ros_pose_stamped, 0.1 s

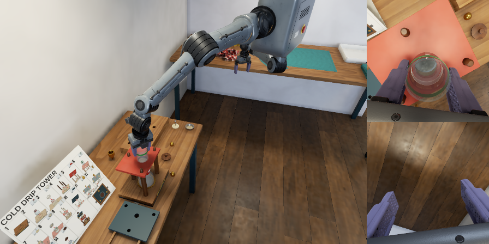R 329 -380 910, 0 0 -100, 58 82 0, 94. L 269 748 981, 22 -8 -97, -34 -94 0, 56. Base. Camera -370 1240 1763, 49 -61 -62, -79 -62 -1
right_pose: {position: {x: 0.3293, y: -0.3797, z: 0.9098}, orientation: {x: -0.302, y: -0.953, z: -0.002, w: 0.001}}
right_gripper: {position: 0.0940}
left_pose: {position: {x: 0.2692, y: 0.7483, z: 0.9807}, orientation: {x: 0.977, y: -0.173, z: 0.119, w: 0.020}}
left_gripper: {position: 0.0560}
base: {forward: 0.0000, left: 0.0000, turn_left: 0.000}

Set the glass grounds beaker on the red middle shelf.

right_pose: {position: {x: 0.3294, y: -0.3795, z: 0.9098}, orientation: {x: -0.302, y: -0.953, z: -0.002, w: 0.001}}
left_pose: {position: {x: 0.2688, y: 0.7485, z: 0.9755}, orientation: {x: 0.977, y: -0.173, z: 0.119, w: 0.020}}
left_gripper: {position: 0.0447}
base: {forward: -0.0001, left: 0.0001, turn_left: 0.000}
